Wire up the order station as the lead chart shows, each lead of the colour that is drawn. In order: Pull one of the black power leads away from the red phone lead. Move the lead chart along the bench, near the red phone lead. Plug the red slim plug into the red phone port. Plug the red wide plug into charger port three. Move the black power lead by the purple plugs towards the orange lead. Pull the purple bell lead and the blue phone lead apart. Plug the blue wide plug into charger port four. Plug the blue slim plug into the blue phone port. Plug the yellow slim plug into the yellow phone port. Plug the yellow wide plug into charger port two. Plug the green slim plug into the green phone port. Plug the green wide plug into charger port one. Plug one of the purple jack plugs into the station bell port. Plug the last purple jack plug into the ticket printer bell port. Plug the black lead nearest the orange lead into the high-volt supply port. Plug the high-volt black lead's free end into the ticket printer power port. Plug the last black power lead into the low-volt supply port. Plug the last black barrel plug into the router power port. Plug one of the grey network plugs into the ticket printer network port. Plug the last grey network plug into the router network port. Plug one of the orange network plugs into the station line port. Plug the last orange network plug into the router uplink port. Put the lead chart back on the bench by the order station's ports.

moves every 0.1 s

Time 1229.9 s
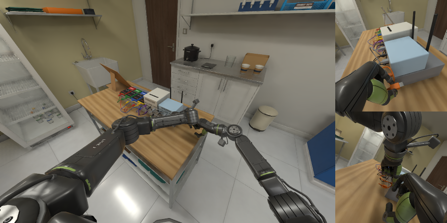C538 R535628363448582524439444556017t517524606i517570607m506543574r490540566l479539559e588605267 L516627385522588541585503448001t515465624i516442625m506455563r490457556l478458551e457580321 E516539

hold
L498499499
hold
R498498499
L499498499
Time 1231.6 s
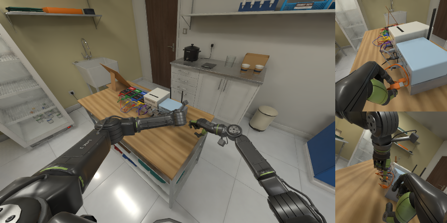C538 R535628364448582524439444556017t517524606i517570607m506543574r490540566l479539559e588605267 L501627383522588541585503448001t515465624i516442625m506455563r490457556l478458551e441581321 E516539

L490499508
L491499508
L491499507
L492500506
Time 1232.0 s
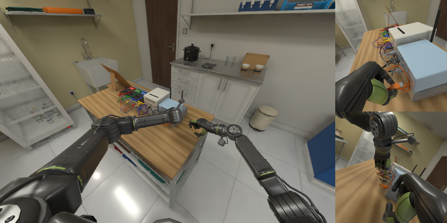C538 R535628364448582524439444556017t517524606i517570607m506543574r490540566l479539559e588605267 L497627387522588541585503448001t515465624i516442625m506455563r490457556l478458551e439580322 E516539

hold
L499499500
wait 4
L501498499
hold
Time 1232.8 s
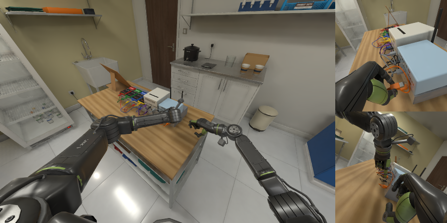C538 R535628364448582524439444556017t517524606i517570607m506543574r490540566l479539559e588605267 L496627388522588541585503448001t515465624i516442625m506455563r490457556l478458551e438580321 E516539

hold
hold
L501505499
L502510500
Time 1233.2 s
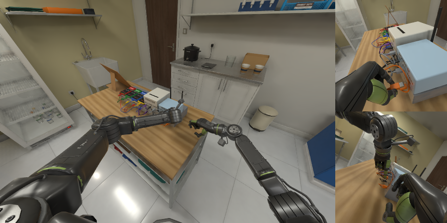C538 R535628364448582524439444556017t517524606i517570607m506543574r490540566l479539559e588605267 L497629388522588541585503448001t515465624i516442625m506455563r490457556l478458551e439580321 E516539

L502511501
L502508502
L502507502
L503505503
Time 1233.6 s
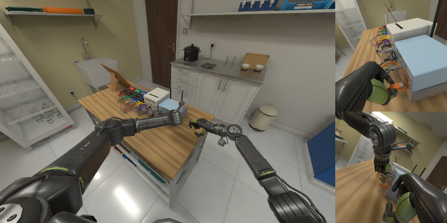C538 R535628364448582524439444556017t517524606i517570607m506543574r490540566l479539559e588605267 L498633389522588541585503448001t515465624i516442625m506455563r490457556l478458551e441582321 E516539

L503502503
L503499503
hold
L501498500
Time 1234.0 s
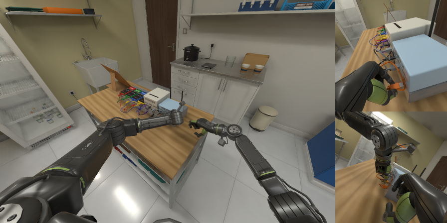C538 R535628364448582524439444556017t517524606i517570607m506543574r490540566l479539559e588605267 L499633390522588541586503448001t514465624i516442625m506455563r490457556l478458551e443582321 E516539

hold
hold
L499499498
L498500497
L497502498
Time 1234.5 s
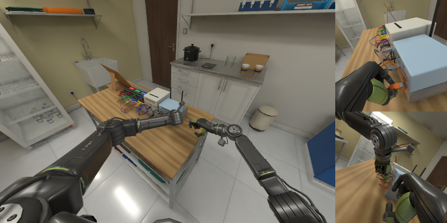C538 R535628364448582524439444556017t517524606i517570607m506543574r490540566l479539559e588605267 L499633390522588541585503448001t514465624i516442625m506455563r490457556l478458551e442583321 E516539

L496503500
L496503501
L497502501
L499501501
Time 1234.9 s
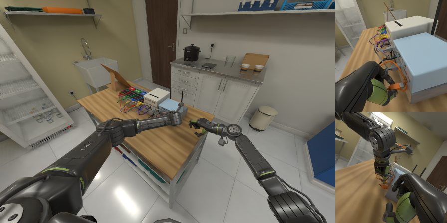C538 R535628364448582524439444556017t517524606i517570607m506543574r490540566l479539559e588605267 L497635391522588541586503448001t514465624i516442625m506455563r490457556l478458551e442583320 E516539

L501499502
L502498502
hold
L501499500
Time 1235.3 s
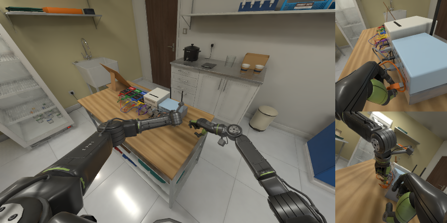C538 R535628364448582524439444556017t517524606i517570607m506543574r490540566l479539559e588605267 L498635392522588541586503448001t514465624i516442625m506455563r490457556l478458551e443583321 E516539

hold
hold
hold
L502496496
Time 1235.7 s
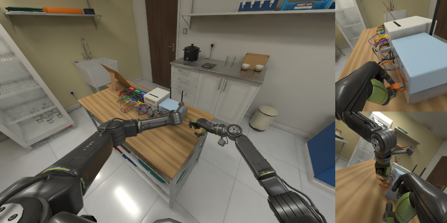C538 R535628364448582524439444556017t517524606i517570607m506543574r490540566l479539559e588605267 L498635392522588541586503448001t514465624i516442625m506455563r490457556l478458551e443583321 E516539

L505493494e504495502
L507491494
L506490494
L504490495
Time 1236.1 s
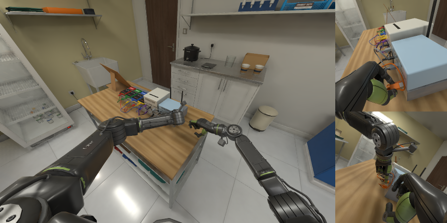C538 R535628364448582524439444556017t517524606i517570607m506543574r490540566l479539559e588605267 L501632390522588541585503448001t514465624i516442625m506455563r490457556l478458551e444582321 E516539

L503488496
L502488497
L501488498
L501488498
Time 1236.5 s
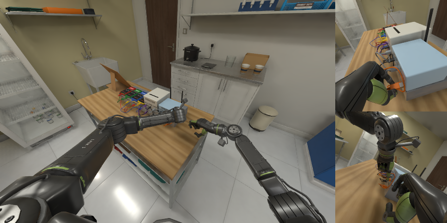C538 R535628364448582524439444556017t517524606i517570607m506543574r490540566l479539559e588605267 L502627389522588541585503448001t514465624i516442625m506455563r490457556l478458551e444580322 E516539

L501488498
L500489498
L500490499
L498496500
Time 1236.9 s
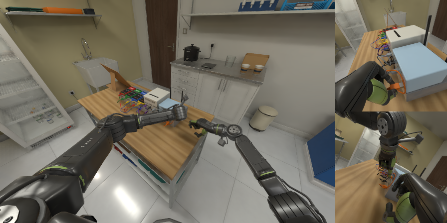C538 R535628364448582524439444556017t517524606i517570607m506543574r490540566l479539559e588605267 L502623389522588541586503448001t514465624i516442625m506455563r490457556l478458551e444579322 E516539

L497501501
L496505502
L495505503
L494504503
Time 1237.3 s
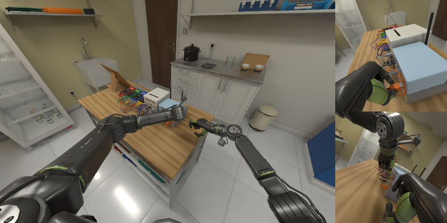C538 R535628364448582524439444556017t517524606i517570607m506543574r490540566l479539559e588605267 L500626390522588541585503448001t514465624i516442625m506455563r490457556l478458551e443579322 E516539

L495504502
L497502500
hold
hold
L500499500
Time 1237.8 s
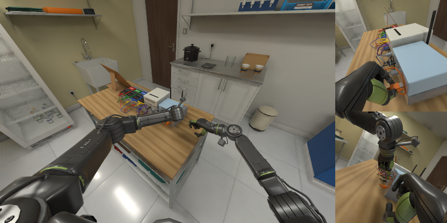C538 R535628364448582524439444556017t517524606i517570607m506543574r490540566l479539559e588605267 L499627391522588541585503448001t514465624i516442625m506455563r490457556l478458551e442580322 E516539

L500499501
L501499501
hold
L500498500
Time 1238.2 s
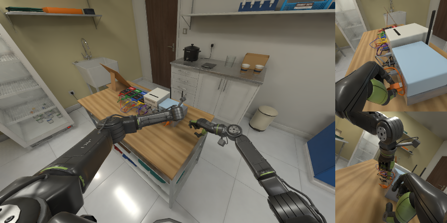C538 R535628364448582524439444556017t517524606i517570607m506543574r490540566l479539559e588605267 L500627391522588541586503448001t514465624i516442625m506455563r490457556l478458551e443580322 E516539

hold
L501499499
hold
L502499499
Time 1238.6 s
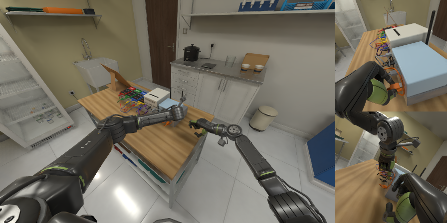C538 R535628364448582524439444556017t517524606i517570607m506543574r490540566l479539559e588605267 L500627392522588541586503448001t514465624i516442625m506455563r490457556l478458551e443580322 E516539

L502497499
L501497500
hold
L501498500
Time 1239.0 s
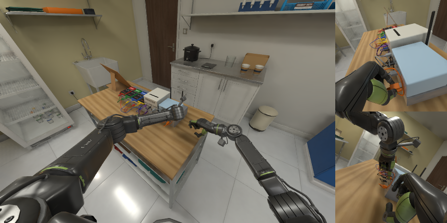C538 R535628364448582524439444556017t517524606i517570607m506543574r490540566l479539559e588605267 L500626392522588541586503448001t514465624i516442625m506455563r490457556l478458551e444580322 E516539

L502498500
hold
hold
L502499501501500499500
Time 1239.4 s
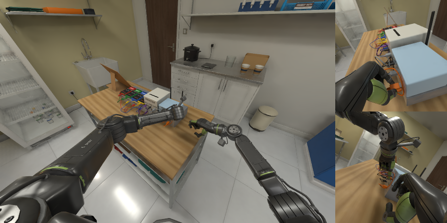C538 R535628364448582524439444556017t517524606i517570607m506543574r490540566l479539559e588605267 L500626392522588541586503449001t514465624i516442625m506455563r490457556l478458551e444580322 E516539

L502499501502500498500e501497501
L503499501
L504498501502501499500
L505499501
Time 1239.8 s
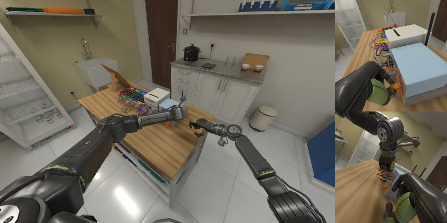C538 R535628364448582524439444556017t517524606i517570607m506543574r490540566l479539559e588605267 L501627393523587543586502448001t513465624i516442626m506455563r490457556l478458551e444579322 E516539

L504499502
L504499502
L504498502
hold
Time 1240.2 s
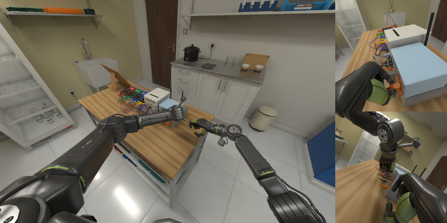C538 R535628364448582524439444556017t517524606i517570607m506543574r490540566l479539559e588605267 L501627393523587543586502449001t513464624i516441626m506455563r490457556l478458551e445579323 E516539

hold
hold
hold
hold
L505498501501498499500
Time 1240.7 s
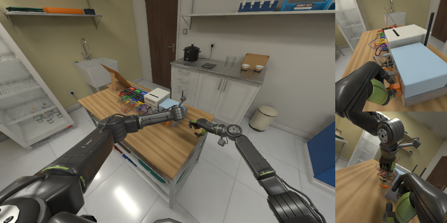C538 R535628364448582524439444556017t517524606i517570607m506543574r490540566l479539559e588605268 L501627394523587543586502449001t512464624i516441626m506455563r490457556l478458551e445579323 E516539

L506498501500496499500
L507497501500495499500
L508497501500495498500t509468486
L508498502500497498500
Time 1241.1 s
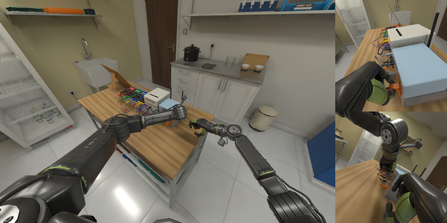C538 R535628364448582524439444556017t517524606i517570607m506543574r490540566l479539559e588605268 L502627394521587544590501456001t511464623i516441626m506455563r490457556l478458551e449579323 E516539

hold
L506498503501500499500
hold
hold
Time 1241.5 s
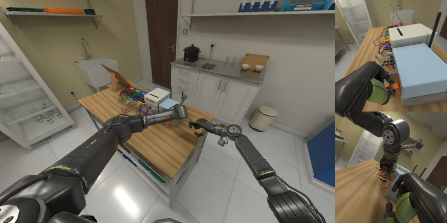C538 R535628364448582524439444556017t517524606i517570607m506543574r490540566l479539559e588605268 L502627394521587544590500457000t511463624i516440626m506455563r490457556l478458551e450580323 E516539

hold
Lt511469485
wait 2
L505497502500501500500
L505497503499500501500
L506496503498500501500
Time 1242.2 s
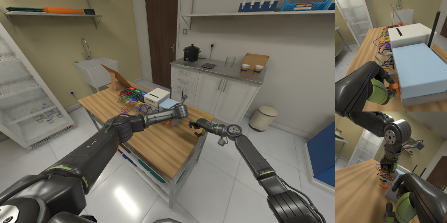C538 R535628364448582524439444556017t517524606i517570607m506543574r490540566l479539559e588605268 L502627394519588543591501458000t512463624i516441626m506455563r490457556l478458551e451579323 E516539

L505495501
L505496500500500500500
L504497500
Lt511469485
hold
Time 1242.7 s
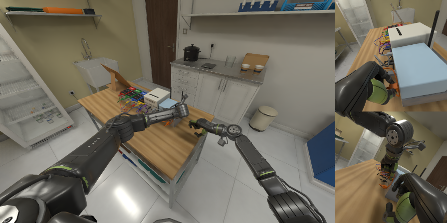C538 R535628364448582524439444556017t517524606i517570607m506543574r490540566l479539559e588605267 L502627394518589542591501458001t512463624i516440626m506455563r490457556l478458551e452579322 E516539

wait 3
L504496501
L505496501
hold
L504496501
L502497500
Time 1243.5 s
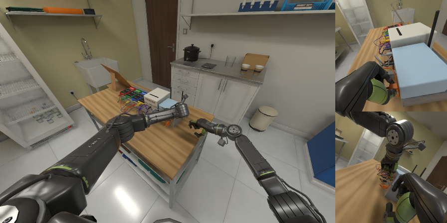C538 R535628364448582524439444556017t517524606i517570607m506543574r490540566l479539559e588605267 L502627394518589542591501458001t512463624i516440626m506455563r490457556l478458551e452579322 E516539

L501498498
L500498498
L499498498500501500500
L499498497
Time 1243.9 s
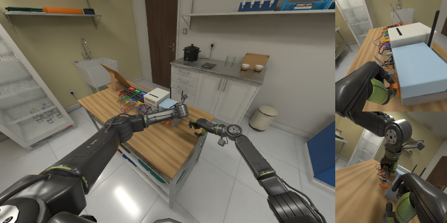C538 R535628364448582524439444556017t517524606i517570607m506543574r490540566l479539559e588605267 L502627394519589542590501457001t514464624i516441626m506455563r490457556l478458551e450579322 E516539

L499498497
L499498498
L500498499t507476490i505526489
Lt502491497i501509497
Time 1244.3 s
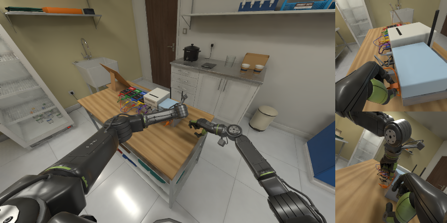C538 R535628363448582524439444556017t517524606i517570607m506543574r490540566l479539559e588605267 L501627393519589542590501457001t514464624i516441626m506455563r490457556l478458551e450579322 E516539

Lt500501500i500499500
Lt500503500i500497500
Lt501505500i500496500
Lt501506500i499495499m500502503r500502504l500502504
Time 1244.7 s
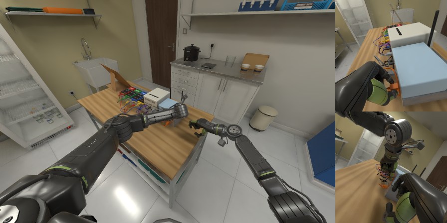C538 R535628363448582524439444556017t517524606i517570607m506543574r490540566l479539559e588605267 L502627393519589542590501457006t514467624i516437626m506455563r490457556l478458551e450579322 E516539

Li499497499m500502505l500501503
Lt501502500m500501507r500502507l501502506
L499498499i500501500r500500504l500500503
L498494498m500500503r500500504l500500503
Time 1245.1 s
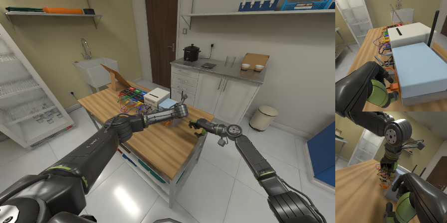C538 R535628363448582524439444556017t517524606i517570607m506543574r490540566l479539559e588605267 L502626393519589542590501457011t515471624i515434625m507457570r490459562l478460556e450579322 E516539

L498489497m500500502l500500502
L497485496m500500502r500500502
L496483495m500500502r500500502
L495480493m500500502l500500501
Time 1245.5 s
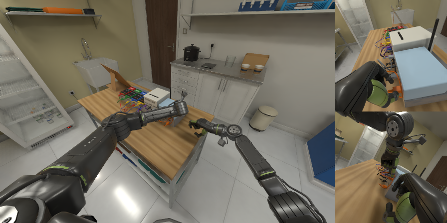C538 R535628363448582524439444556017t517524606i517570607m506543574r490540566l479539559e588605267 L501621392519589542590501457010t515472624i515435625m507457572r490459565l478460558e448577323 E516539

L494478492r500501501e492490503
L494481492m500499502e492490503
L495485492l501501501
L497491495
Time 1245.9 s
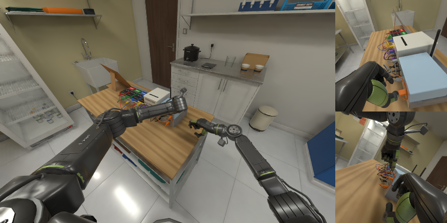C538 R535628363448582524439444556017t517524606i517570607m506543574r490540566l479539559e588605267 L498613389519589542590501457010t515472624i515435625m507457574r490460566l478460559e443573324 E516539

hold
hold
hold
L499499498
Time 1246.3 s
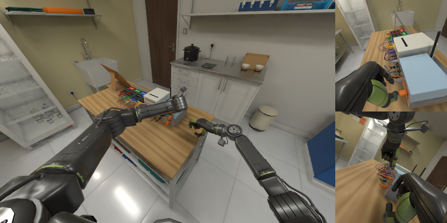C538 R535628364448582524439444556017t517524606i517570607m506543574r490540566l479539559e588605267 L498612389519589542590501457010t515472624i515435625m507457574r490460566l479461560e443573324 E516539

L496499500500502500500t500502500i500498500
L491500503500505500500
L486501506499508499500
L482501508499510499500
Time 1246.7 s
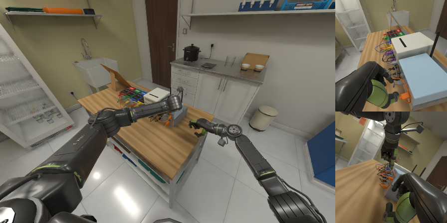C538 R535628364448582524439444556017t517524606i517570607m506543574r490540566l479539559e588605267 L494613391523589539586500449013t515473624i515433625m507456575r490460566l479461560e438573324 E516539

L483502508499509499500
L488504508499507500500
L494507507500505500500
L497509506
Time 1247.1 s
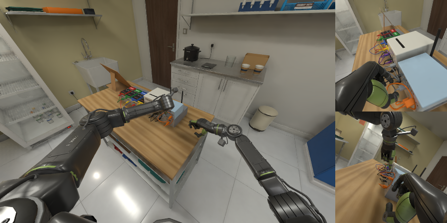C538 R535628364448582524439444556017t517524606i517570607m506543574r490540566l479539559e588605267 L490616395527589536581499441013t515473624i515433625m507456575r490460566l479461560e431574322 E516539

L499509505
L500508504500500500500
L500505503
L500502501
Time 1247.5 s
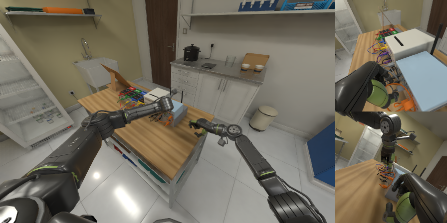C538 R535628363448582524439444556017t517524606i517570607m506543574r490540566l479539559e588605267 L490619397527589536581499441013t515473624i515433625m507456575r490460566l479461560e432575322 E516539

hold
hold
hold
L501503501
L503508503
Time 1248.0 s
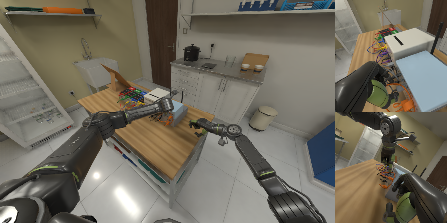C538 R535628364448582524439444556017t517524606i517570607m506543574r490540566l479539559e588605267 L490621397527589536581499442013t515473624i515433625m507456575r490460566l479461560e433576322 E516539

L504510503
L503509503e508501501
L502507502
L502505502
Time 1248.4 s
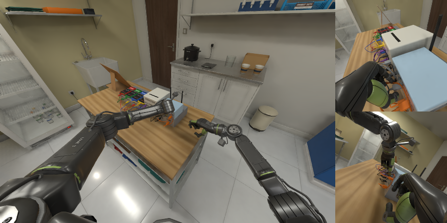C538 R535628363448582524439444556017t517524606i517570607m506543574r490540566l479539559e588605267 L491625399527589536581499441013t515473624i515433625m507456575r490460566l479461560e435577322 E516539

L502506501
L502505501
hold
L500500499
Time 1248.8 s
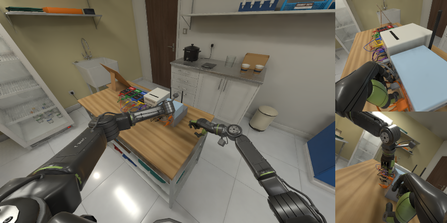C538 R535628364448582524439444556017t517524606i517570607m506543574r490540566l479539559e588605267 L492627400527589536581499441013t515473624i515433625m507456575r490460566l479461560e437578322 E516539

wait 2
L500499500
hold
L500499500
L500499500t500495500i500505500
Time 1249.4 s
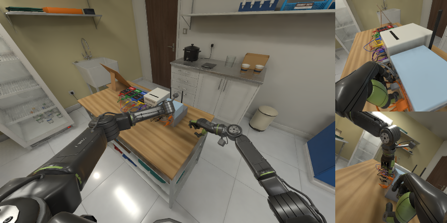C538 R535628364448582524439444556017t517524606i517570607m506543574r490540566l479539559e588605267 L492627400527589536581499441013t515473624i515433625m507456575r490460566l479461560e437578322 E516539

hold
Li500505500
Lt500496500i501506500
Li501506500
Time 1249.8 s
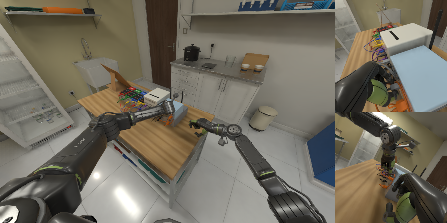C538 R535628364448582524439444556017t517524606i517570607m506543574r490540566l479539559e588605267 L492627400527589536581499441006t515468624i515438626m507456574r490460566l479461560e437578322 E516539

Lt500496500i501506500
Lt500501500i501507499
Lt500495499i501508498
L500499499t501488496i502514495m500500497r500500498l500500498
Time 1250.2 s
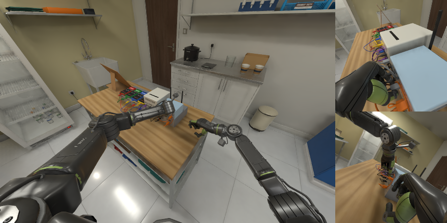C538 R535628364448582524439444556017t517524606i517570607m506543574r490540566l479539559e588605267 L492627400527589536581499441004t515468625i516441626m507456574r490460566l479461560e437578322 E516539

Lt501481494i503519492r500500497
Lt501481494i503519493m500500497l501500497
Lm500500497r500500497
Lm500500497r500500497l501499497
Lm500500497
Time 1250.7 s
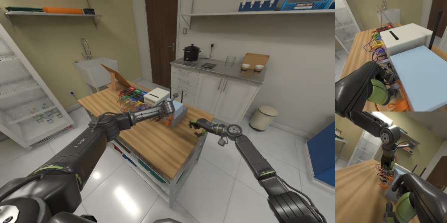C538 R535628364448582524439444556017t517524606i517570607m506543574r490540566l479539559e588605267 L492627400527589536581499441002t515467624i516442626m507456570r491460562l480461556e437578322 E516539

Lt502481494i504520492m500500497r500500497l500500498
Lm500500497l500500498
Lm500500497r499500497l500500498
hold
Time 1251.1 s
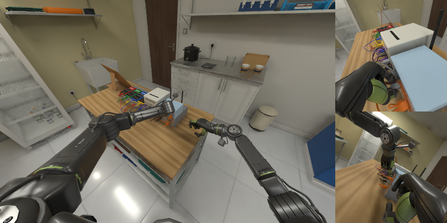C538 R535628364448582524439444556017t517524606i517570607m506543574r490540566l479539559e588605267 L491627400526590536581499442002t516466625i520442627m507456566r491460559l479460553e437578322 E516539

Lt501478492i500523490m500500497r500499498l500499498
L503498500t502472488i501529485m500499498
L503498501t502471488i502530485l500499499
L502498501m500499499r499498499l500499499
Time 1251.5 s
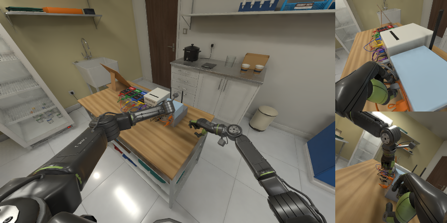C538 R535628364448582524439444556017t517524606i517570607m506543574r490540566l479539559e588605267 L492627401526590536581499442002t514466624i517442626m507455563r491459557l479459551e438578322 E516539

Li505530485
L502499500
L503499500t505471487r500499499
L503498500
L503497500
hold
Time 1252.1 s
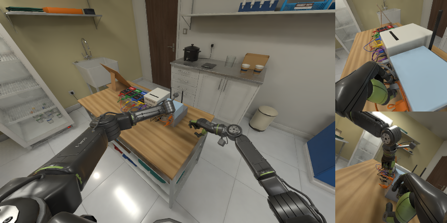C538 R535628364448582524439444556017t517524606i517570607m506543574r490540566l479539559e588605267 L492627401526590536581499442002t513466624i516442626m507455563r490457556l478458551e439578322 E516539

L503498500
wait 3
L504498501
hold
L504497501
hold
